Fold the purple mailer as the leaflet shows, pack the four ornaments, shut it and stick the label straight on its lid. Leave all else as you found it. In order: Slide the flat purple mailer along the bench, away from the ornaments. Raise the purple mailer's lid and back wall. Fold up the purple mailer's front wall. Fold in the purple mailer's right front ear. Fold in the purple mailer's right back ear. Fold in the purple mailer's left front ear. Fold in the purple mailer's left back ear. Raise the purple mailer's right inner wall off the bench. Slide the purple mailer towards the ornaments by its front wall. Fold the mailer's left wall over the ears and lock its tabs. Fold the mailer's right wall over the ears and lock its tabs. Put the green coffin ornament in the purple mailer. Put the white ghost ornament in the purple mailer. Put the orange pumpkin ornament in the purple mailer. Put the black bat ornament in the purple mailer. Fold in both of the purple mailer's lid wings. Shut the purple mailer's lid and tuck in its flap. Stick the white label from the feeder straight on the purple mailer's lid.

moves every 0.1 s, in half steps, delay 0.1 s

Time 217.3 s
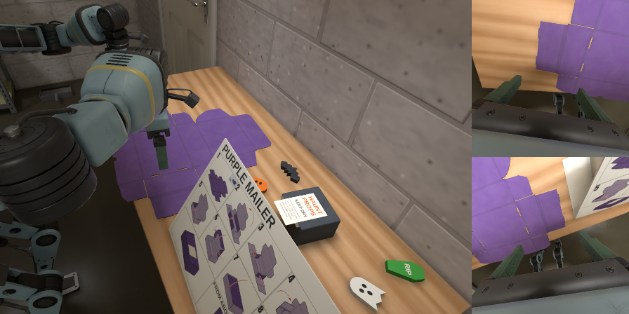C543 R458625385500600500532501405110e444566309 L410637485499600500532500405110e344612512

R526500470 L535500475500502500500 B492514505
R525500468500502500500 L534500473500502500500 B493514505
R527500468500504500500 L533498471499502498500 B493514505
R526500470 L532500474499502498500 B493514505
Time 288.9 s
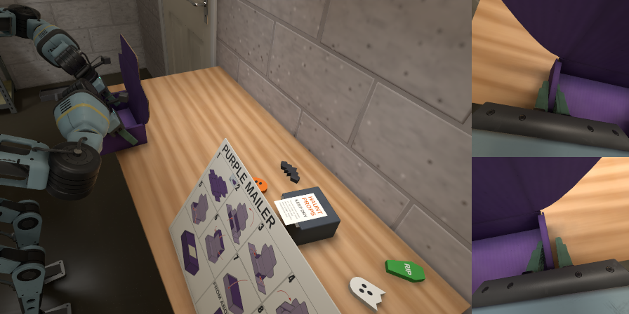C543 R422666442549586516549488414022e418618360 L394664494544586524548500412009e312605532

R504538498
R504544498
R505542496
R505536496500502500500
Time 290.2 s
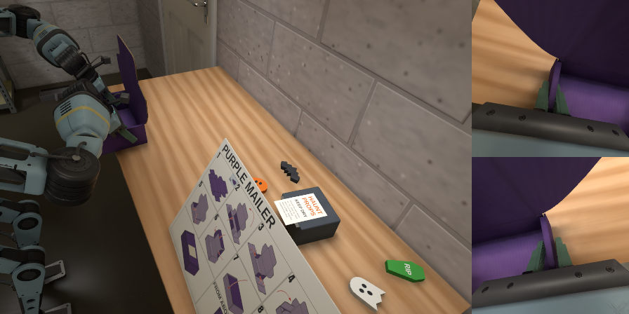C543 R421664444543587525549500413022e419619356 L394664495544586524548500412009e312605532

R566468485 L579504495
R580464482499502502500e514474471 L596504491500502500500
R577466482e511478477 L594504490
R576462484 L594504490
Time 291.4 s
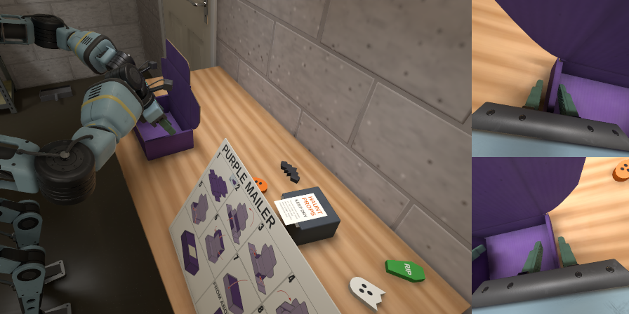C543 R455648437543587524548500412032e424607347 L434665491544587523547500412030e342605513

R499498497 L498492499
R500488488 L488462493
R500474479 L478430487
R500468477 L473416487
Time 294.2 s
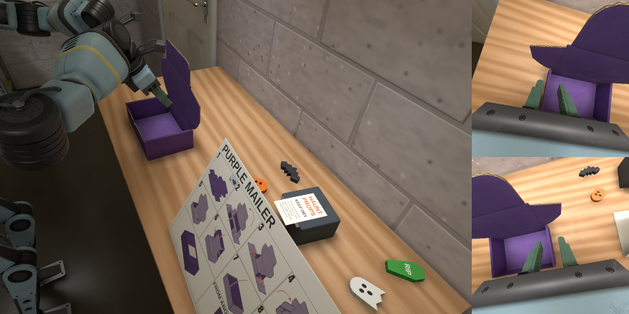C543 R455618431545586524548500412032e421578342 L428623488546586524547500412030e335595507

R500510500e489484503 L498512499498502503500e492514470
R500514500e498502499 L498514499
R498508499
L502488501
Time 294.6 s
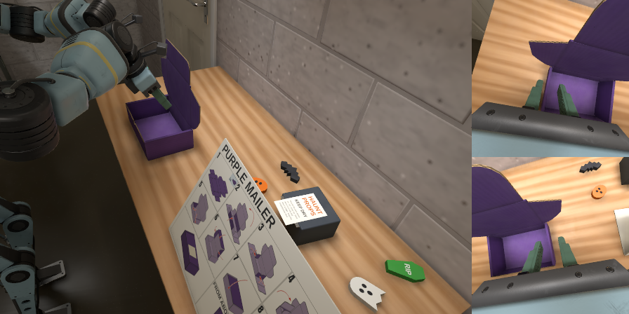C543 R455620431543587523548500412032e418574342 L428625488544587522546500411030e333596501

hold
R502496480492504498500 L486488508497500498500
R507492432472516493500 L452458528487500495500
R510488395455526486500 L422438552482500494500
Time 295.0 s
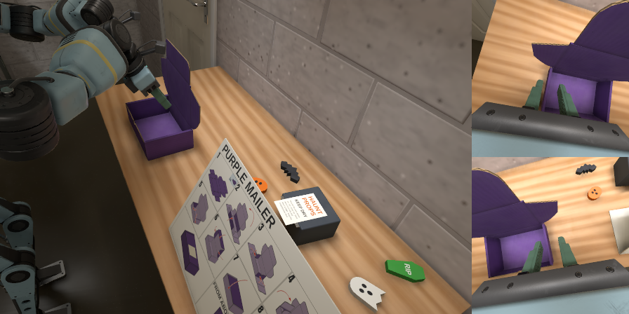C543 R455619427546587518545495411032e419573342 L426622489545587521546497411030e332596503

R513490385448528482500 L412440576484500495500
R520500386449528480540 L429456575490500497500
R527512386457528482540 L463478543
R531520386468526484534e500486472
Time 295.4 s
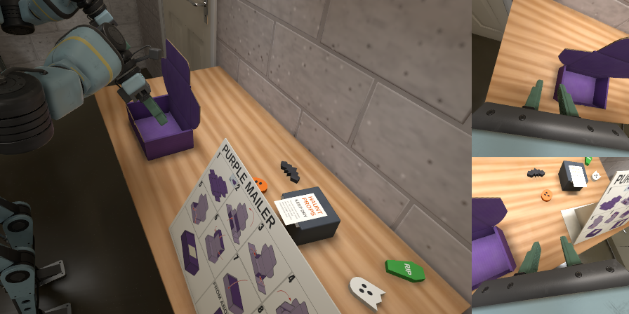C543 R458618403556579477524458413047e419568340 L409611504548587513546487412030e317596516

R532526385481522489500e498488452
R526524404491516492500e495498449
R511516449
hold
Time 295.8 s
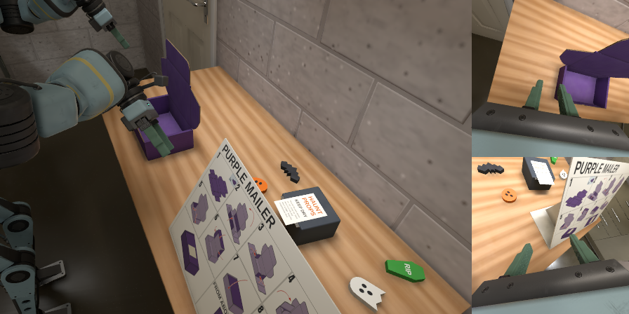C543 R464624381557571459508445417074e419567331 L409611504548587512546487412030e315596517

R501498503
hold
hold
hold
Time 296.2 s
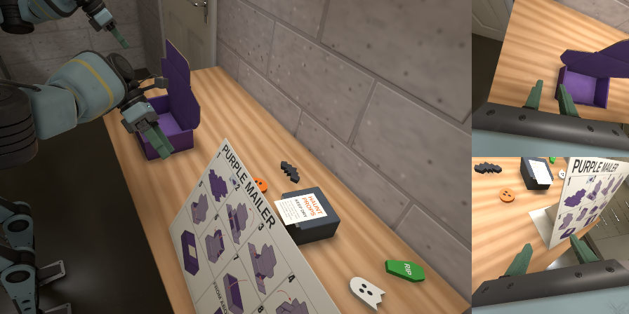C543 R465624381558571459508445417074e419567330 L409611504548587512546487412030e316596517

L500498500
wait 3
B501499501
B502496504
B503492507
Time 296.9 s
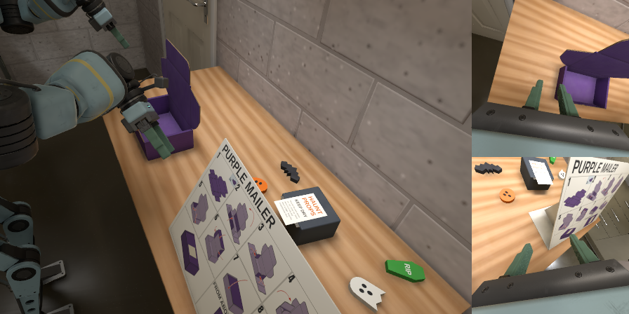C543 R465624381558571459508445417074e419567330 L409611504548587513546487412030e316596517

B504488509
B506485512
B508482515
B509479518
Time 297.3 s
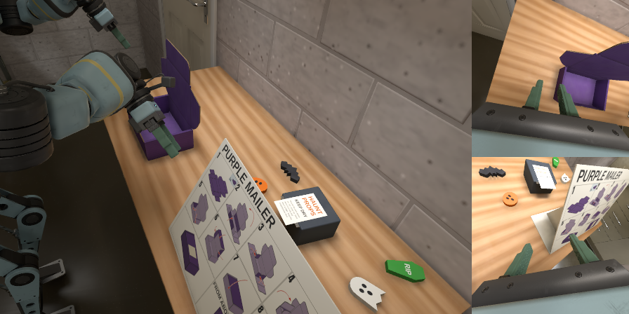C543 R470624382559571461510445417074e424567330 L410611504547587514549487414030e316596514

B510476521
B511473523
B512471525
B514469526
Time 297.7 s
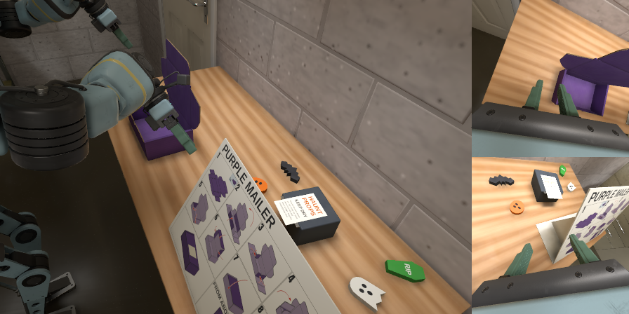C543 R479624386561571465516445418074e437567331 L412611503546587517554487417030e317596508

B515467528
B515465530
B515464531
B516463531
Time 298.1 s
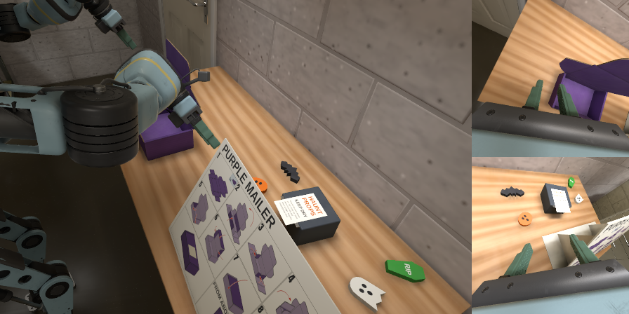C543 R492624393564571470523445419074e454567333 L415611503545587521562487422030e320596500

B517463532
B517462533
B516462533
B516462532
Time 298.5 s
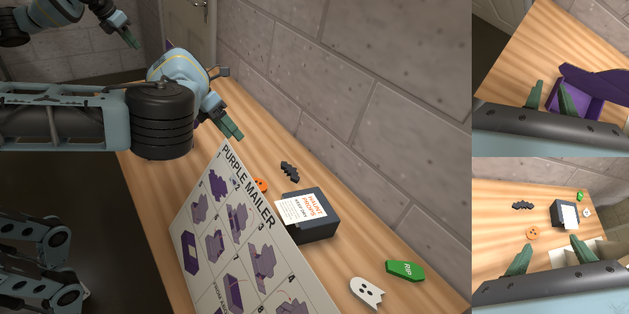C543 R506624401567571477531445422074e474567338 L418611504542587525569487429030e324596490

B516463531
B516464531
B516465530
B515467529
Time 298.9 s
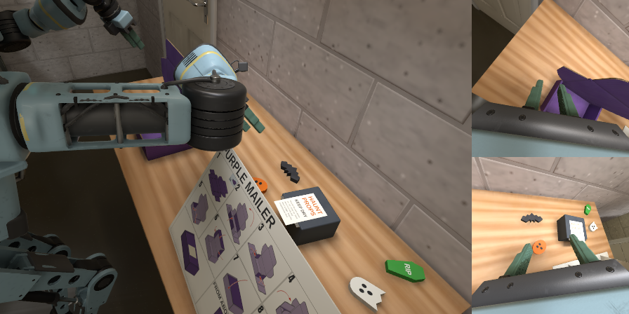C543 R518624410569571483538445425074e492567345 L421611504540587529575487436030e329596481

B513468527
B512470525
B512473523
B511476521
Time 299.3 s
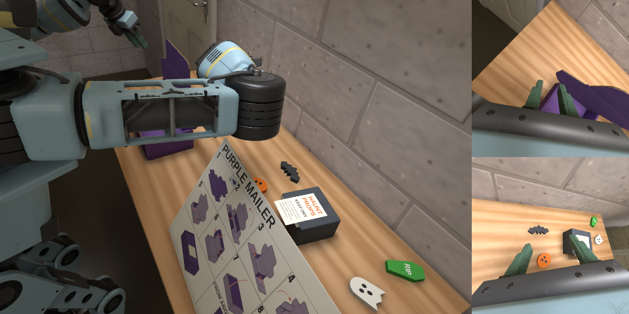C543 R528624418570571489544445429074e508567352 L423611504537587533580487442030e333596474

B509478519
B508481516
B506485513
B505488510
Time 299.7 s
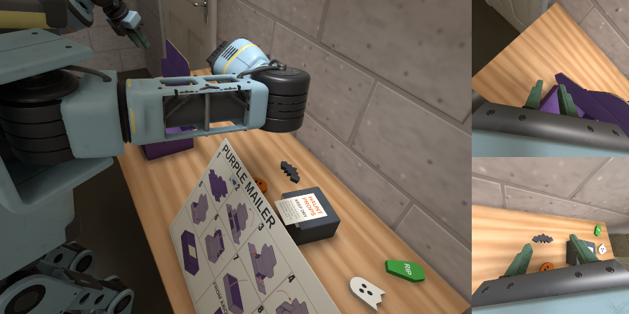C543 R534624425570571493548445431074e519567357 L425611505535587535583487446030e337596470

B504491508
B502495505
hold
hold
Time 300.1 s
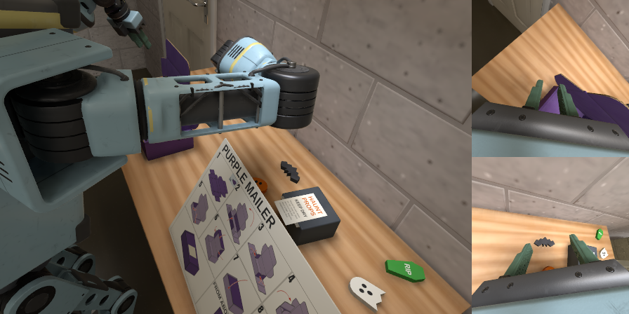C543 R536624428570571494549445432074e523567360 L426611505535587535585487448030e338596468

hold
hold
hold
hold
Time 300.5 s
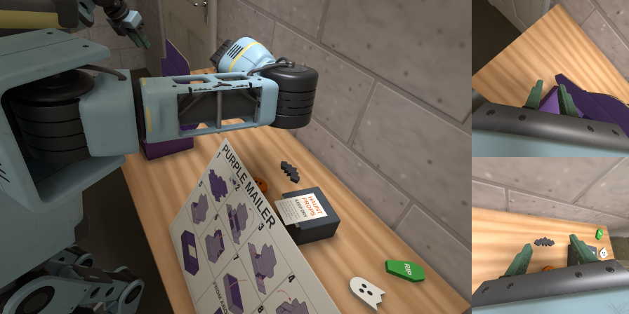C543 R536624427570571494549445432074e523567360 L425611505535587535585487448030e338596468

hold
R534516463503506498500 L470500508497494499500
R571532426506514499500 L443502513493490499500
R586540408507516501500 L458502507
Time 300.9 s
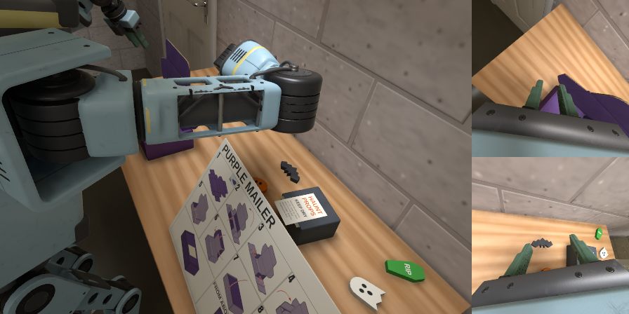C543 R541626422571570493547446430074e524568357 L421611506534587535586486451030e337596468

R583540410510514501500 L488498502
R583542410510514501500
R582542413511514503500
R582542413514514504500
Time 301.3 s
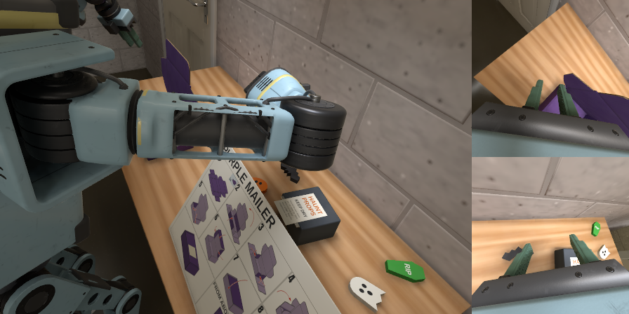C543 R559635403569572490539452421074e528570338 L418611507533588534587486452030e332596467

R583542410514516504500
R582540409515516506500
R578540411516516507500
R576538410516520507500
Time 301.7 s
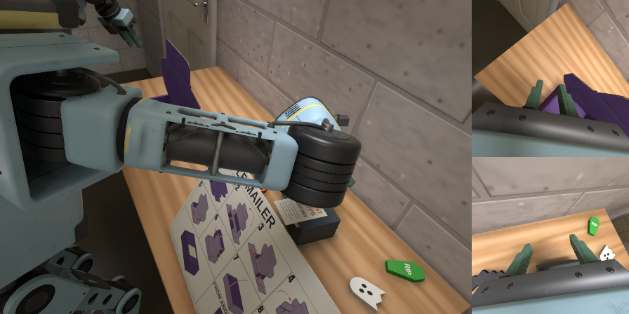C543 R577644383565576490531462413074e529571322 L418611507533588534587486452030e332596467

R575536408517522509500
R573536405519524510500
R571534401521528509500
R564530398522534511500
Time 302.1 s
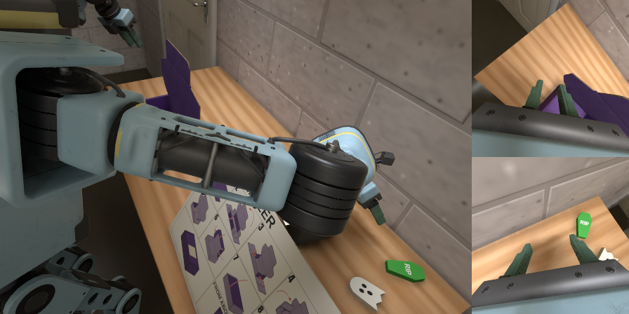C543 R594652362558581490516476404074e527571311 L418611507533588534587486452030e333596467

R559526396526540513500
R547520396529548516500
R533512404528550517500
R518506442517532511500
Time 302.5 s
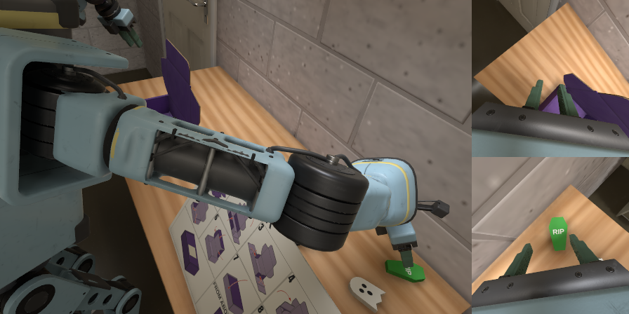C543 R606657340545589490485496401074e526571307 L418611507533588534587486452030e333596467

R505502481506512503500
hold
hold
R510532506
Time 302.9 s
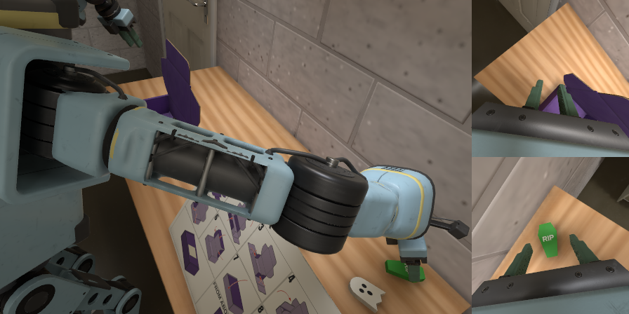C543 R607658335541590490475501403074e526572306 L418611507533588534587486452030e333596467

R518560508e508538560
R513560507
R506538503
R499522498
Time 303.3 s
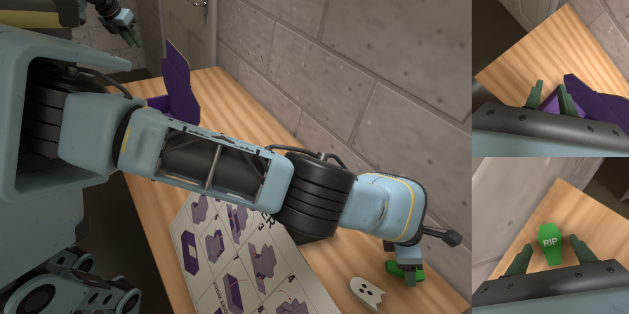C543 R610668336541590490476500403074e526578315 L418611507533588534587486452030e332596467

hold
hold
R501500502498500501497
R501500502498500501497
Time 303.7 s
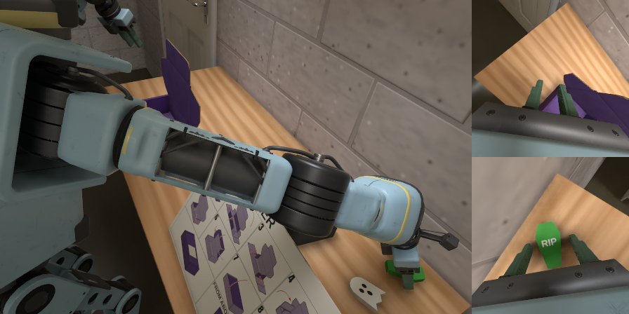C543 R610670336541590490476500403073e526580316 L418611507533588534587486452030e333596467

R500500500500500500497
hold
R500500500500500500497
hold
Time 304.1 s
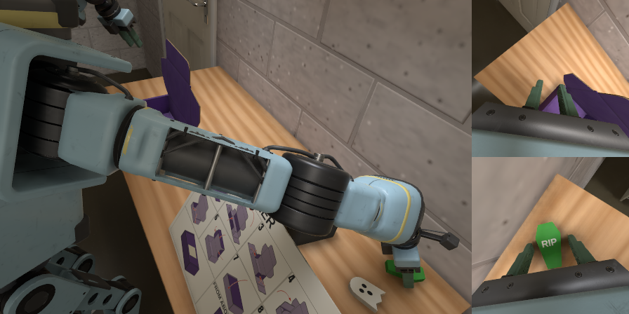C543 R610670336541590489476500403065e526580317 L418611507533588534587486452030e333596467

R500500500500500500497
R500500500
R500500500500500500497
hold
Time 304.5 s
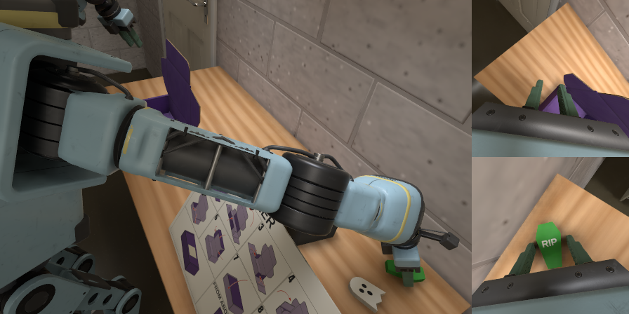C543 R610670336541590489476500403059e526580317 L418611507533588534587486452030e333596467

R500500500500500500497
hold
R500500500500500500497
hold
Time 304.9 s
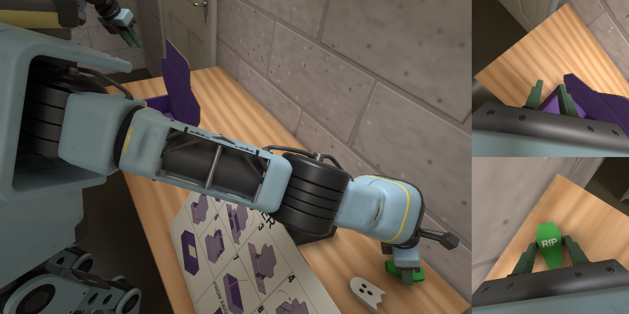C543 R610670336541590489476500403053e526580317 L418611507533588534587486452030e333596467

R500500500500500500497
hold
R500500500500500500497
hold
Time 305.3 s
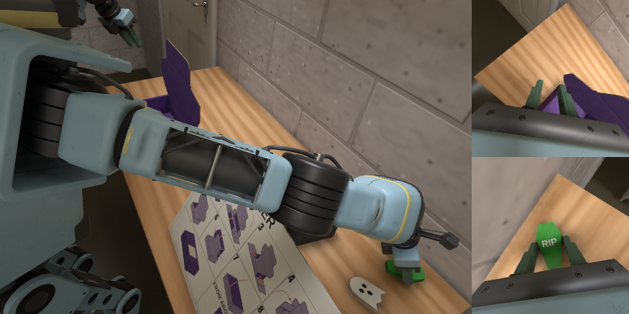C543 R610670336541590489476500403047e526580317 L418611507533588534587486452030e333596467

R500500500500500500497
hold
R500500500500500500497
hold
R500500500500500500497
R500500500500500500497
R500500500500500500497
R500500500500500500497
R500500500500500500497
R494494506499500503497
R473466533495498512497
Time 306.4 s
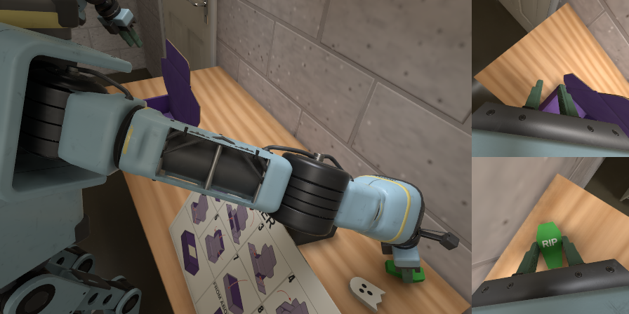C543 R610670336541591489476500403045e526580317 L418611507533588534587486452030e333596467

R448434563492498523500
R425422576491498525500
R412430576491498525500
R405438571492498523500
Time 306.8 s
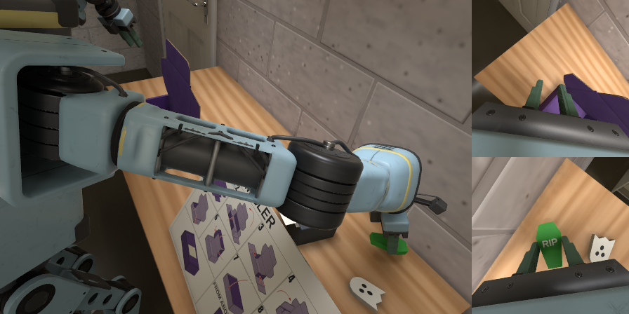C543 R597657349527595485478491403045e527572315 L418611507533588534587486452030e333596467

R399446570493498520500
R394452568494498517500
R388456567494500515500
R386458566496500514500e503484510
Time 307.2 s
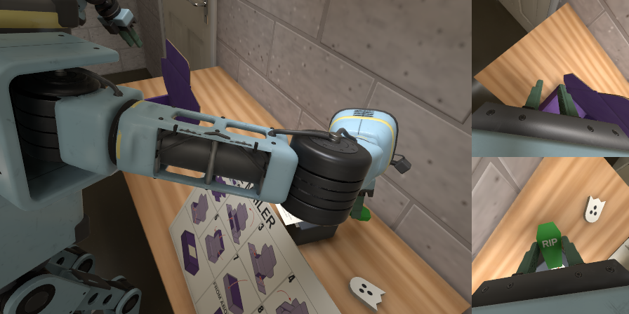C543 R575645364515597481481484403045e528568313 L418611507533588534587486452030e333596467

R385462564496498514500
R385464564497498511500
R385462564499496510500
R387462565501494506500
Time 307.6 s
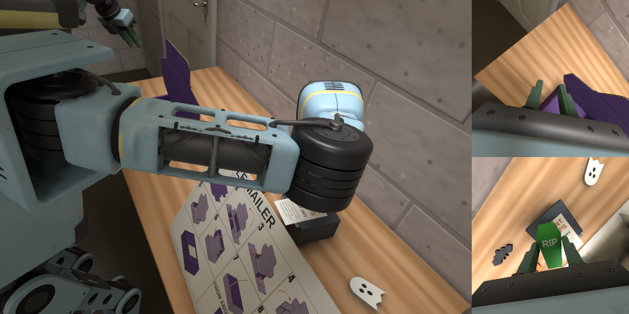C543 R551637378508597479484480403045e528565316 L418611507533588534587486452030e333596467

R387462565502494503500
R389462564502494503500e504490553
R390462566504492503500e502488561
R391462567504490500500e498490567
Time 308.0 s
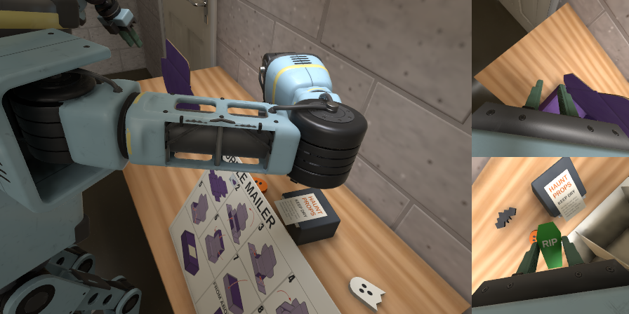C543 R526628392506598480489481402045e529564325 L418611507533588534587486452030e333596468

R393460566505490497500
R395460565506488494500
R396460567508488493500
R394460568510486492500
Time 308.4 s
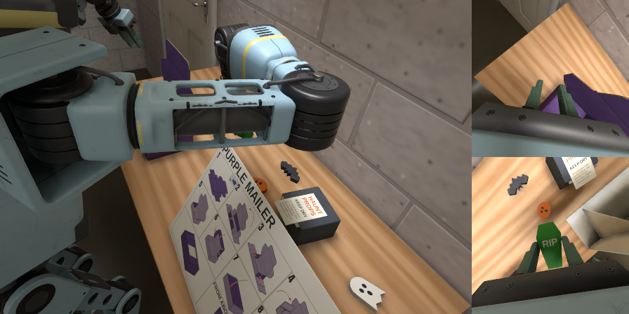C543 R503620407511598485497486401045e528562342 L418611507533588534587486452030e333596467

R394462568510486490500e468478603
R395470570509484488500e456476609
R396482572508484486500
R397502573510484485500
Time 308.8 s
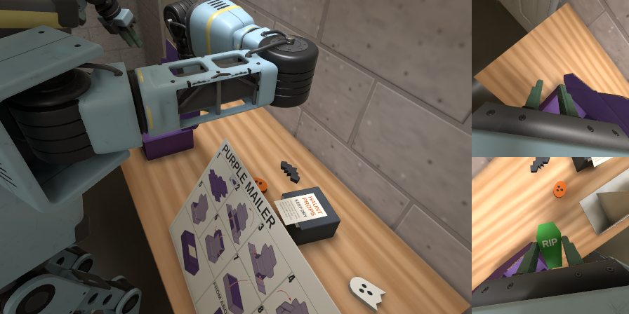C543 R480612422520598494507492401045e521558364 L418611507533588534587486452030e333596467

R398526572510484485500
R409554567508484486500
R421578560509484488500
R437598551508486489500
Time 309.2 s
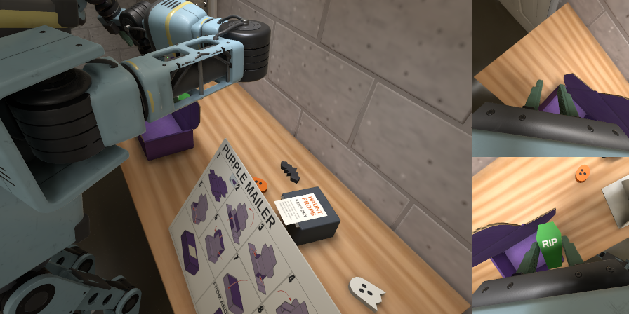C543 R459620437531595503518497402045e505560387 L417611507533588534587486452030e333596467

R449612544506490490500
R461620538504492491500
R472626532505492493500
R480630525503492494500
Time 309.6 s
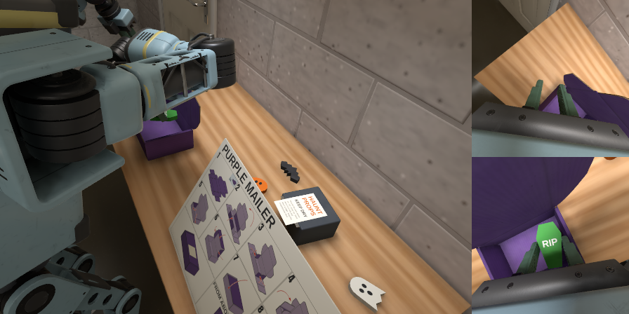C543 R448644446538592509525499403045e489572398 L418611507533588534587486452030e333596467

R487624518504494495500
R494592510503496498500
R502556503502498499518
R504524500
